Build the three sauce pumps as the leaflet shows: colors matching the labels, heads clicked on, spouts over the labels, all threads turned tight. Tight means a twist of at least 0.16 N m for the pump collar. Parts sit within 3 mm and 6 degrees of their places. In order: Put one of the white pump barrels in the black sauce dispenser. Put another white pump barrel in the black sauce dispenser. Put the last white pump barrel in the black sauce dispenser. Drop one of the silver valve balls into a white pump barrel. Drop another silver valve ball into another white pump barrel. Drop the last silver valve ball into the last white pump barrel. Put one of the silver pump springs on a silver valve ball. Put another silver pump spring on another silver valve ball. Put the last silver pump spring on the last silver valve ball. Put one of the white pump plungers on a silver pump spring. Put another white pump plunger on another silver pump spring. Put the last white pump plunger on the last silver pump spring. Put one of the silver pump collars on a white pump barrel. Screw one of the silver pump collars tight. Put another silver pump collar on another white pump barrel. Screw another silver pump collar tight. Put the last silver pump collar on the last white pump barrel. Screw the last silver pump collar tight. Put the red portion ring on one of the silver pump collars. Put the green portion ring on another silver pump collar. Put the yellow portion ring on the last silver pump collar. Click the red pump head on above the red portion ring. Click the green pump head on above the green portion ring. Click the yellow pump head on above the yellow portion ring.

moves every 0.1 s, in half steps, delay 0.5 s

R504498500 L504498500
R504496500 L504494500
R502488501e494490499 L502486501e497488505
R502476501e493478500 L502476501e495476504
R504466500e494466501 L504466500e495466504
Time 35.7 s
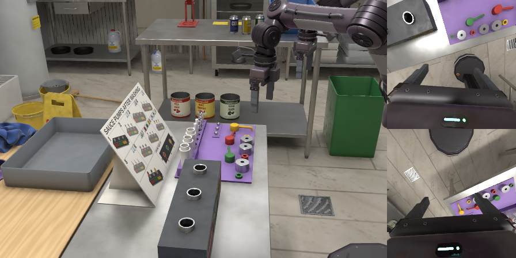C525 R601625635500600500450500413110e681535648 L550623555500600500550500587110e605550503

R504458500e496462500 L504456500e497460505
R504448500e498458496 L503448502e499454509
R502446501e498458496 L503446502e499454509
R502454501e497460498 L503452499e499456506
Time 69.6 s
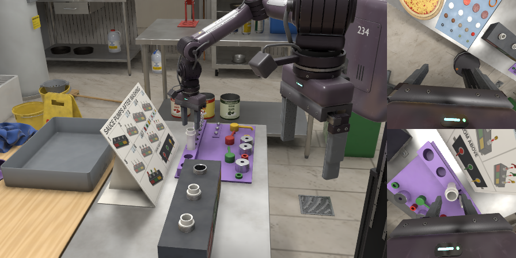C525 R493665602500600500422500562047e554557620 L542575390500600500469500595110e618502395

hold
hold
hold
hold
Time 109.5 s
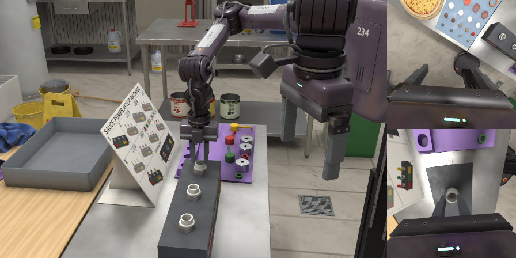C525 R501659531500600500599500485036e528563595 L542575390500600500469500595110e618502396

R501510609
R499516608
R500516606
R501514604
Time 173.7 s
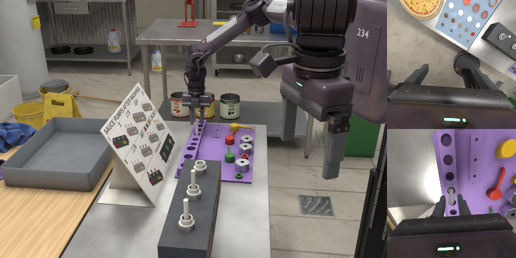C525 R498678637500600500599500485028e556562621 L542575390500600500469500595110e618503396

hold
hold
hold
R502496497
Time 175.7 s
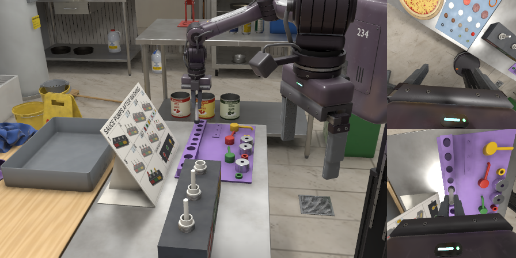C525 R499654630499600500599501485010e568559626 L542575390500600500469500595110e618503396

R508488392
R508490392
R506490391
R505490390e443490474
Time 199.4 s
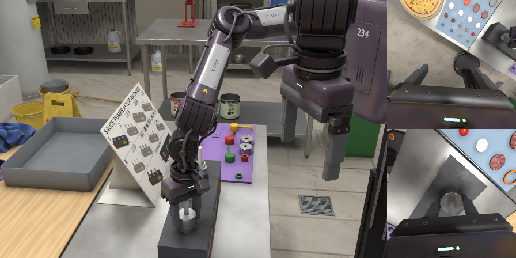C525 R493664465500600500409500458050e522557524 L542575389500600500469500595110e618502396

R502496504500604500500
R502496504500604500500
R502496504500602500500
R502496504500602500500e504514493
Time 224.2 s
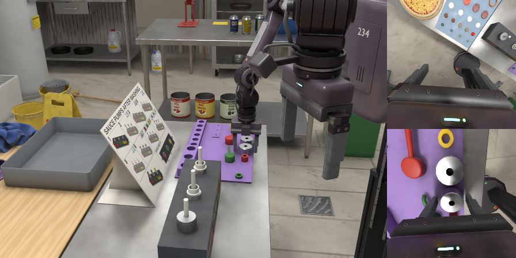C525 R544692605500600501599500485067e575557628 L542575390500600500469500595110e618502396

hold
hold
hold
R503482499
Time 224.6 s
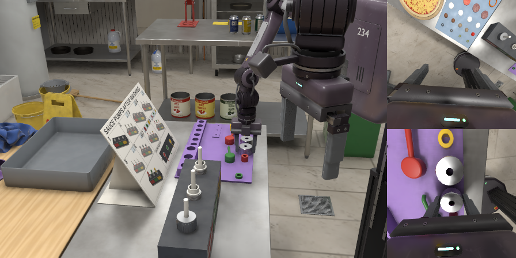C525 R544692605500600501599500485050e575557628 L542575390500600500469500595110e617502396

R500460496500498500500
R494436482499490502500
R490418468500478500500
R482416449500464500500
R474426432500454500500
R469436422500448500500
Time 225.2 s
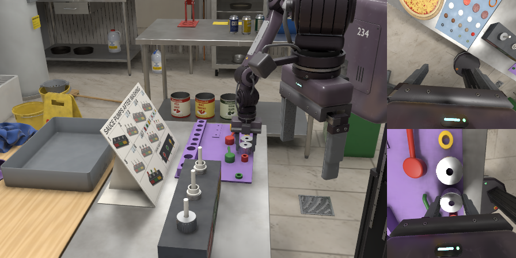C525 R544688605500600501599500486050e578555629 L542575390500600500469500595110e617502396

R466444418500442500500
R466452415500440500500
R466458411500438500500
R467462409500438500500
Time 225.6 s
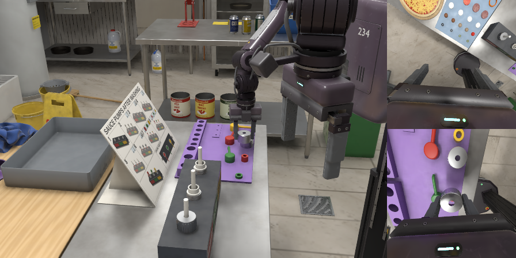C525 R539669592499600500599501516050e585552629 L543575390500600500469500595110e617502396

R465462408500438500500
R464462410500438500500
R464464410500436500500
R464464410500436500500
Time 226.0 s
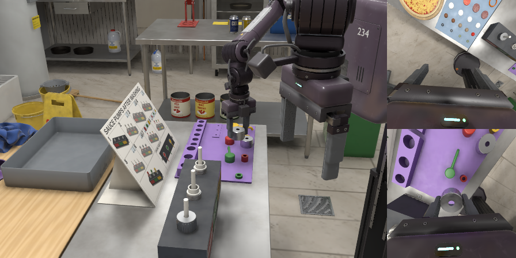C525 R532660576499600500584500554050e573556627 L542575390500600500469500595110e617502396

R465464408500438500500e408504436
R465464408500438500500e409478427
R465462408500436500500e414462418
R467462409500436500500e426450414 Le493498503
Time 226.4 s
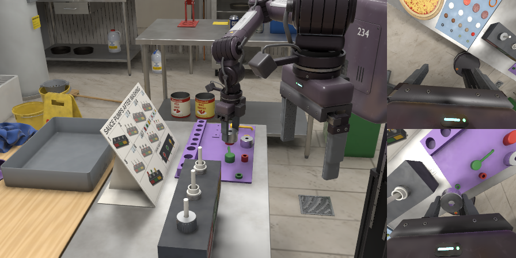C525 R523651553500600500543500590050e553561620 L542575390500600500469500595110e618502396

R466464411500438500500e437438412
R464464410499438502500e450428403
R464470410499436502500e460428398
R465484412500436500500e468446396
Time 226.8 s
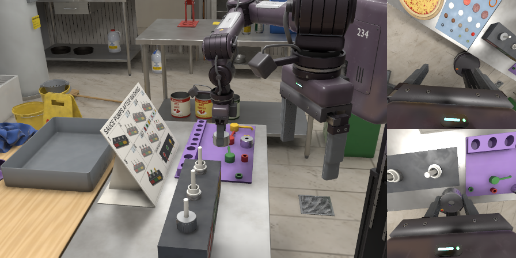C525 R516644535500600500502500600050e534558604 L542575390500600500469500595110e618503396

R466500418500442500500e475474404
R480520445498462499500e483502433
R493528477497482501500
R499520497
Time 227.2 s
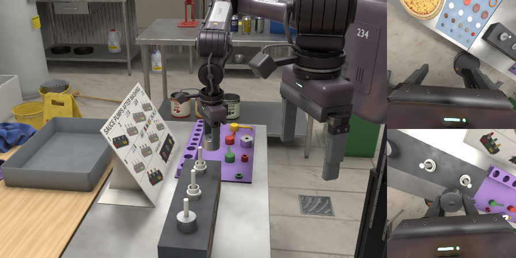C525 R508637515500600500455499589050e523543583 L542575390500600500469500595110e618503396

hold
R504498505500500500500
hold
hold
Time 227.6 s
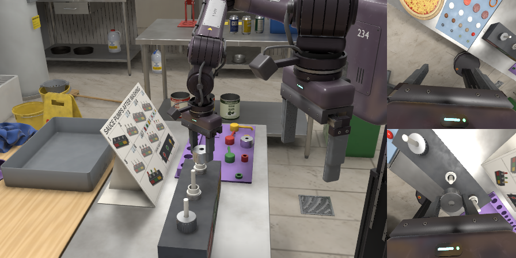C525 R502641502500600500430500572050e519541568 L542575389500600500469500595110e618503396

hold
hold
hold
hold
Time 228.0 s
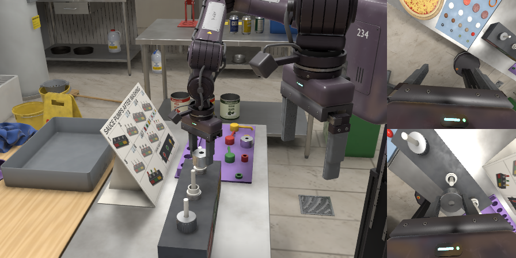C525 R503641503500600500430500571050e519541568 L542575390500600500469500595110e618503396

R488506493
R474514481
R475514480
R482512484
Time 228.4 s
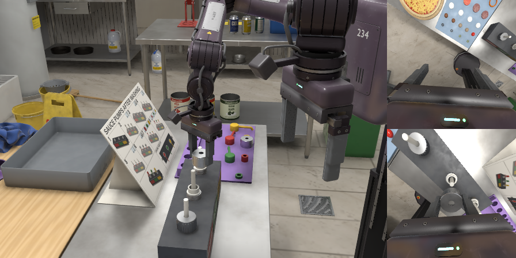C525 R502642502500600500430500571050e519541568 L542575389500600500469500595110e618503396

R493516493
R499520502
R501522506
R502522504
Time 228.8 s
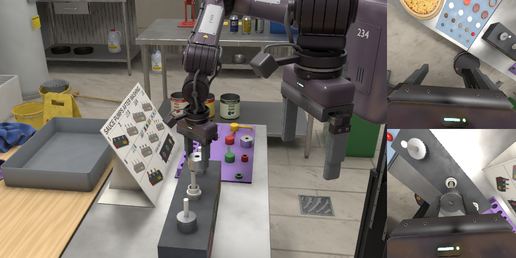C525 R498644499500600500430500571050e518543564 L542575389500600500469500595110e618503396

R502520501
R502516501
R502510501
R501508503
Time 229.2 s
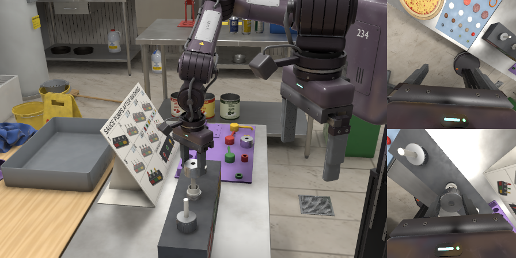C525 R497649498500600500430500571050e517545562 L543575390500600500469500595110e618503396

hold
hold
hold
hold
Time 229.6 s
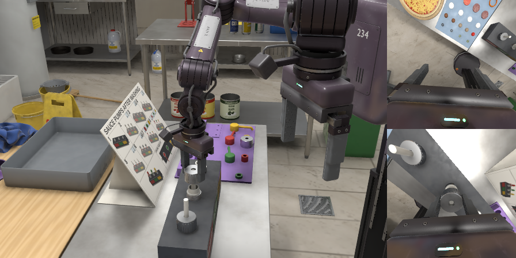C525 R497652498500600500430500571050e516548561 L542575389500600500469500595110e618503396

hold
R502498504
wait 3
R502514504
R502530504
R501540503
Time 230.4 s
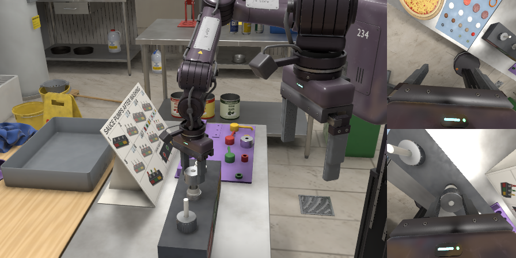C525 R497653498500600500430500571050e516548561 L542575389500600500469500595110e618503396

R501540503
R501532503
R501518503500508500500
R501510503500546500500
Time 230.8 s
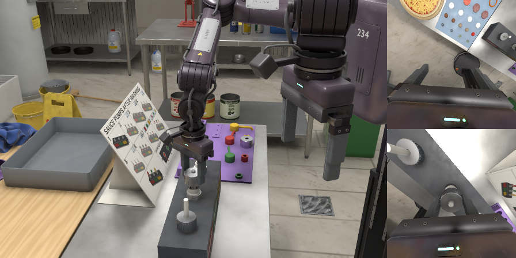C525 R497658499500600500430500571050e516550561 L542575389500600500469500595110e618503396

R501510503500586500500e501524503
R500510504502604501500
R499506506502608501500
R500504507500610500500
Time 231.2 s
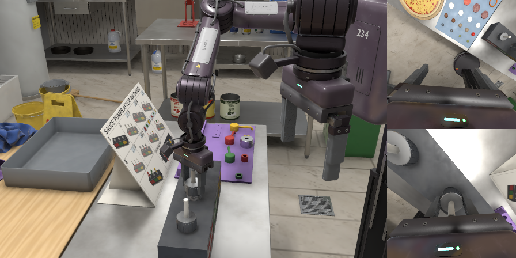C525 R497663499500600500435500576050e516554559 L543575390500600500469500595110e618503396

R499504509500610500500
R499504509500608500500
R499504509500610500500e502524504
R499504509500610500500e502520501
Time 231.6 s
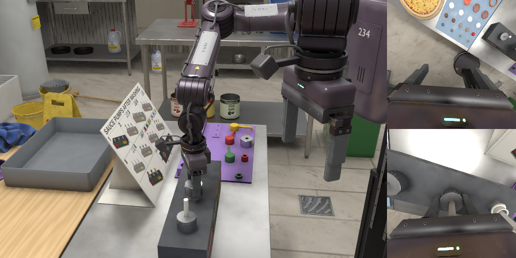C525 R497663498500600500495500600050e516559561 L542575389500600500469500595110e618502396

R499504509500610500500
R499504509500608500500
R499502509500610500500
R499502509500610500500e501510498
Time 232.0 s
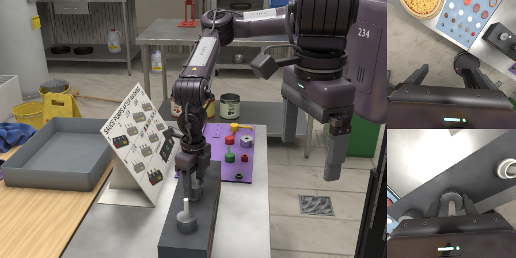C525 R497663498500600500570500572050e516565563 L543575389500600500469500595110e618502396

R499502509500610500500e499500497
R499502509500608500500e499498497
R499502509500608500500e499500497
R499502509500610500500e501508498
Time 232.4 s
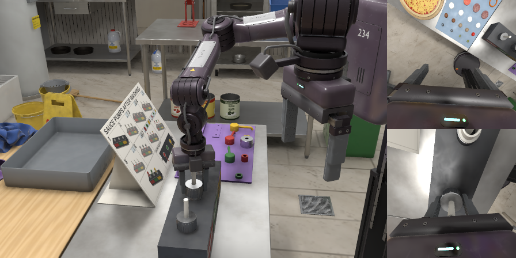C525 R497664498500600500600500498050e517570565 L542575389500600500469500595110e618502396

R499502509500602500500
R499502509500564500500
R499502509500524500500
hold
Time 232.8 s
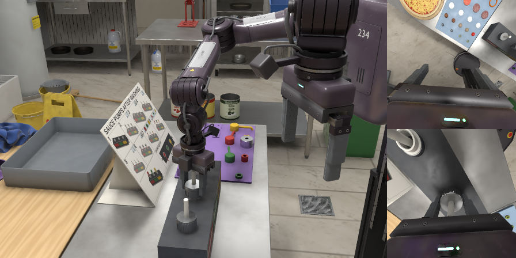C525 R497664498500600500559500419050e517570565 L543575389500600500469500595110e618503396

hold
R500502507500500500511
hold
hold
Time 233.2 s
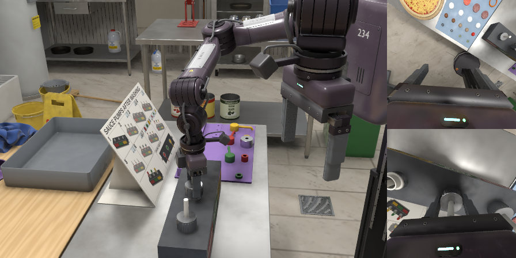C525 R497664498500600500524500403050e518572565 L543575389500600500469500595110e618502396

hold
R502498504500494500500
R503496502500456500500
R502496501500414500500
R502498501500396500500
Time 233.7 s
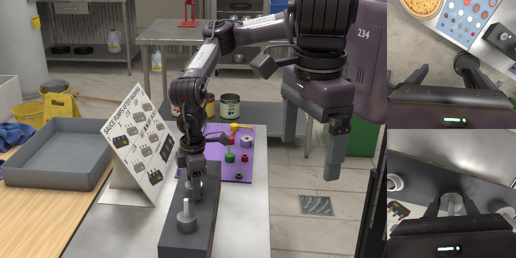C525 R497664499500600500524500403061e518572565 L542575390500600500469500595110e618503396

R502498501500392500500e495474490
R502500501500392500500
R501498503500392500500
R502498504500392500500
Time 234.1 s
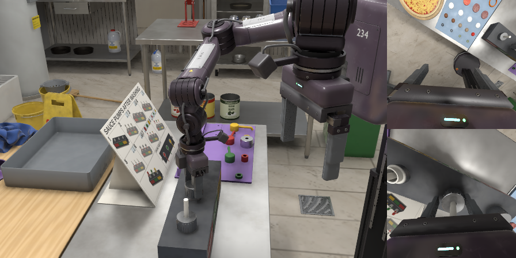C525 R497664499500600500555500416061e518571565 L542575390500600500469500595110e618503396

R502498501500392500500e497472486
R502498501500392500500
R502498501498394499500
R503500502498394499500
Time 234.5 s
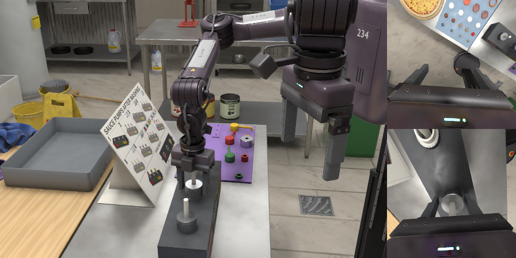C525 R497664499500600501600500493061e517566563 L542575389500600500469500595110e618503396

R502500504500392500500e497472482
R501498503500392500500
R501498503500392500500
R502498501499392502500
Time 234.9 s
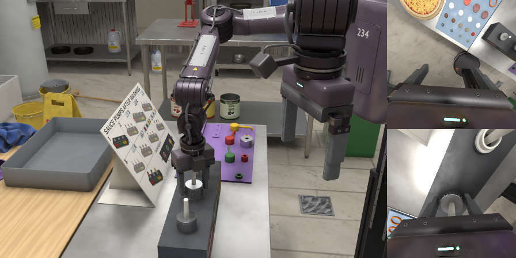C525 R497664499500600500580500560061e516560561 L542575389500600500469500595110e618502396

R502498501499394502500e501472479
R502498501500394500500e501484484
R501498503500392500500e500496493
R502500504500392500500e500502493
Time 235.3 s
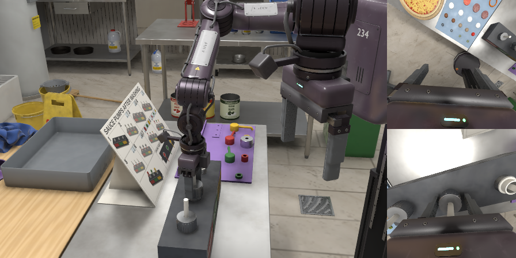C525 R497664499500600501510499599061e516554558 L542575389500600500469500595110e618502396

R502500504500392500500e499504497
R502500504500394500500e500504500
R501498503500394500500e500500496
R501498503500392500500e500502493
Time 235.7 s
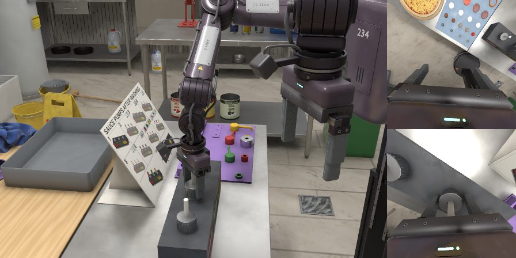C525 R497664498500600500434500575061e516550556 L542575389500600500469500595110e618502396

R502498501500392500500e499502497
R502498501500392500500e499506497
R501498503500400500500
R501498503500438500500
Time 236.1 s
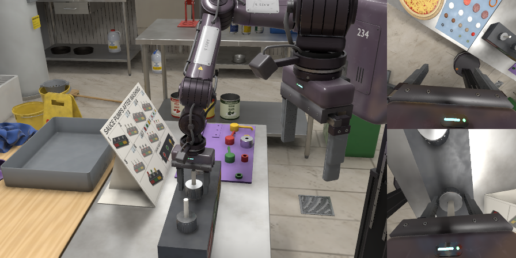C525 R497664499500600500400500494061e516550556 L542575389500600500469500595110e618503396

R502500501500478500500
R503500502
R502498504500500500481
R502498504
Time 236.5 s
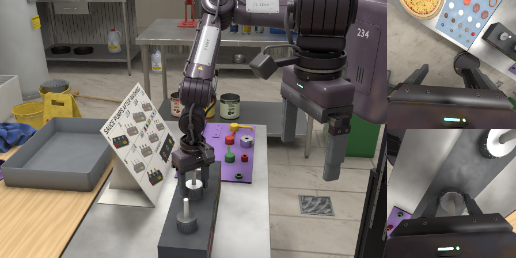C525 R497664499500600500427500431061e516549556 L542575389500600500469500595110e618502396

hold
hold
hold
hold
hold
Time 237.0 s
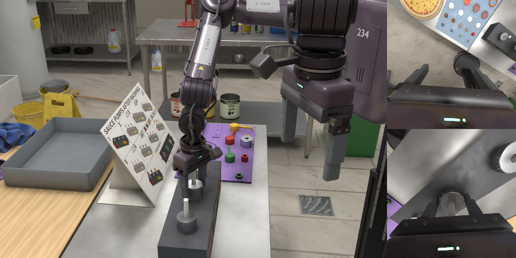C525 R497664499500600500435500424061e516548555 L542575389500600500469500595110e618502396

hold
R504500505501508498500
R504500505500544500490
R504500505500584500500
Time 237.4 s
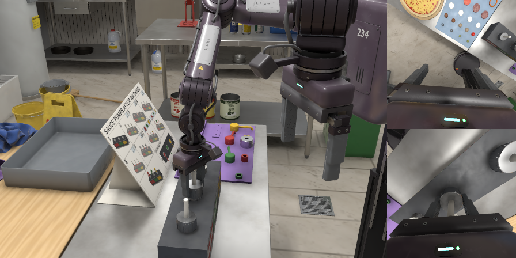C525 R496664498499600500435499424050e516548555 L542575389500600500469500595110e618502396

R502500504500602500500
R502500504500604500500
R501500503500604500500
R501498503500604500500
